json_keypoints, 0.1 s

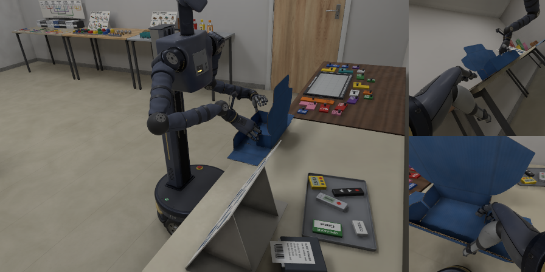R 427 -75 805, -9 57 -82, 100 2 -9, 88, tips 16 -9 124, 22 94 126, 11 95 125, -18 101 120, -28 91 108. L 307 342 730, 54 -65 -53, -34 41 -85, 96, tips 15 12 123, 21 -101 126, 4 -106 126, -13 -107 122, -28 -105 102. Base. Camera 987 -1339 1543, -48 73 -48, 85 52 -6
{"right": {"points": [437.5, -143.4, 903.1, 373.0, -75.7, 810.4, 480.7, -73.7, 800.2], "thumb": [16.0, -8.8, 124.1], "index": [22.3, 94.0, 125.7], "middle": [11.3, 94.8, 125.0], "ring": [-18.2, 101.0, 120.2], "little": [-27.7, 91.4, 108.4]}, "left": {"points": [241.5, 419.7, 793.8, 287.0, 365.6, 680.8, 326.3, 318.0, 779.0], "thumb": [15.1, 12.4, 122.9], "index": [20.8, -101.2, 125.6], "middle": [3.8, -106.0, 125.6], "ring": [-12.6, -106.8, 121.7], "little": [-28.3, -104.6, 102.1]}, "base": [0.0, 0.0, 0.000]}

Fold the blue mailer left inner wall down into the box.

{"right": {"points": [439.7, -144.7, 888.5, 371.7, -75.3, 800.3, 476.7, -73.7, 784.5], "thumb": [14.9, -6.8, 124.7], "index": [21.3, 93.8, 125.4], "middle": [3.6, 95.4, 125.0], "ring": [-12.4, 90.0, 121.6], "little": [-27.7, 91.9, 108.2]}, "left": {"points": [241.6, 405.2, 744.4, 294.2, 352.5, 633.8, 335.2, 310.8, 734.0], "thumb": [15.2, 11.6, 123.2], "index": [20.8, -104.6, 124.5], "middle": [3.8, -105.6, 125.6], "ring": [-12.5, -106.0, 121.4], "little": [-27.9, -104.3, 102.2]}, "base": [0.0, 0.1, 0.000]}
